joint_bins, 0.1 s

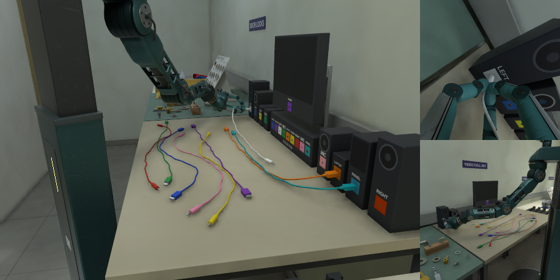R joints -31 40 51 -25 -38 110, 723 218 902, 83 -46 -33, -28 -84 47, 0, tips 0 -10 152, 1 0 148, -9 5 152. Torso joints 645. Base. Camera -306 -850 1210, 58 75 -30, 79 -62 -3

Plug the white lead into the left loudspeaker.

128 128 128 128 128 128 0 128 127 129 129 129 129 127 129 129 128 128 128 128
